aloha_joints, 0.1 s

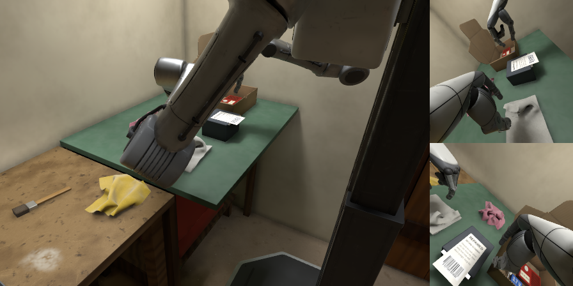R joints -10 35 -22 135 12 -75 28, 435 -282 972, 0 0 -100, 99 16 0, 17, tips 15 28 134, 17 74 136, 7 47 80, -11 43 71. L joints 25 27 -59 114 31 -61 6, 469 -25 927, 1 -4 -100, -40 92 -4, 29, tips 14 -20 134, 16 -82 135, 7 -47 80, -11 -43 71. Torso joints 914. Base. Camera -27 700 1350, 41 -77 -50, -88 -48 3
[0.428, 0.469, -1.030, 1.998, 0.548, -1.061, 0.102, 0.28, 0.014, -0.020, 0.134, 0.016, -0.082, 0.135, 0.007, -0.047, 0.080, -0.011, -0.043, 0.071, -0.175, 0.610, -0.382, 2.357, 0.208, -1.314, 0.488, 0.16, 0.015, 0.028, 0.134, 0.017, 0.074, 0.136, 0.007, 0.047, 0.080, -0.011, 0.043, 0.071, 0.914, 0.000, 0.000, 0.000]

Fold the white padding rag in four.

[0.393, 0.463, -1.052, 1.970, 0.537, -0.959, 0.041, 0.28, 0.014, -0.019, 0.134, 0.016, -0.082, 0.135, 0.007, -0.047, 0.081, -0.011, -0.044, 0.071, -0.174, 0.610, -0.382, 2.357, 0.208, -1.314, 0.488, 0.16, 0.015, 0.028, 0.134, 0.017, 0.074, 0.136, 0.007, 0.047, 0.080, -0.011, 0.043, 0.071, 0.914, 0.000, 0.000, 0.001]
